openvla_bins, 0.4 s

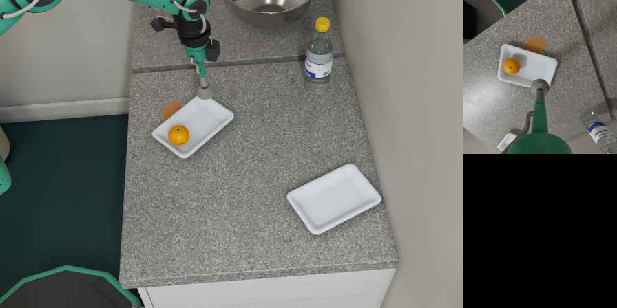R -60 -144 1349, 9 57 82, 37 -78 51, 40. Camera 1970, -5 -60 -80

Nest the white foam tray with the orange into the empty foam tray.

129 141 145 128 128 128 255
